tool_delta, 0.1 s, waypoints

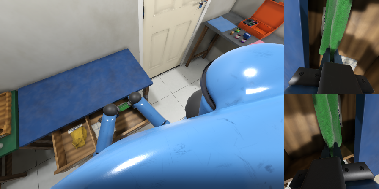R -72 792 341, -14 96 25, -47 -29 83, 14. L -208 791 264, -15 96 25, 47 29 -83, 14. Base. Camera 1543, 0 88 47, 100 0 0

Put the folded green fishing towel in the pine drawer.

R501479511506501500493 L500522511494501500493 B499500500
